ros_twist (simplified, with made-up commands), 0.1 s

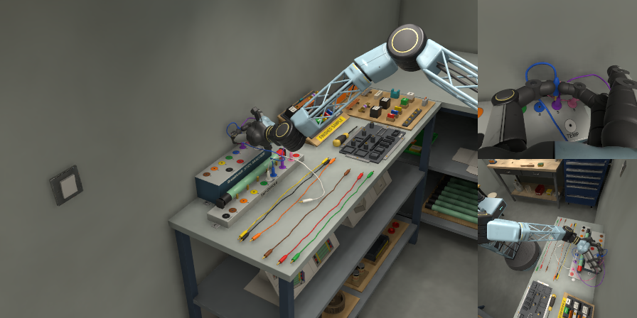R 1061 -108 175, 91 -32 -27, -30 -95 11, 4, tips 0 -16 159, 30 99 175, 0 11 160, -30 102 174. Base. Camera 141 1331 1099, 46 -71 -52, -86 -51 -7

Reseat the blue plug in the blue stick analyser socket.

twist: {linear: {x: 0.020, y: 0.078, z: -0.065}, angular: {x: -0.25, y: -0.51, z: -0.12}}
gripper: {position: 0.000}
thumb: {thumb_x: 0.000, thumb_y: 0.000, thumb_z: 0.000}
index: {index_x: 0.000, index_y: 0.000, index_z: 0.000}
middle: {middle_x: 0.000, middle_y: 0.000, middle_z: 0.000}
ring: {ring_x: 0.000, ring_y: 0.000, ring_z: 0.000}
cmd_vel: {linear: {x: 0.000, y: 0.000}, angular: {z: 0.00}}
